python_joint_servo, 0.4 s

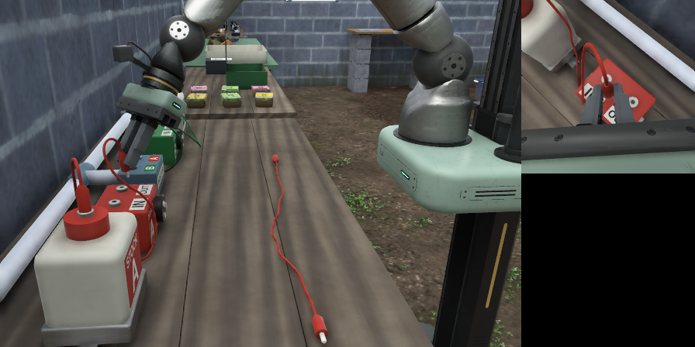R joints 3 38 21 98 22 16 -56, 661 207 147, 42 41 -81, 72 -70 2, 13. Torso joints 520. Base. Camera 507 926 397, -9 -93 -37, -100 9 0
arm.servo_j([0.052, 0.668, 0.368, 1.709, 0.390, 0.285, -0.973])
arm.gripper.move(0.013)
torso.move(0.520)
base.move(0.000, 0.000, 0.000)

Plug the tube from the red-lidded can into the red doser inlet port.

arm.servo_j([0.226, 0.820, 0.625, 1.720, 0.427, 0.064, -1.119])
arm.gripper.move(0.000)
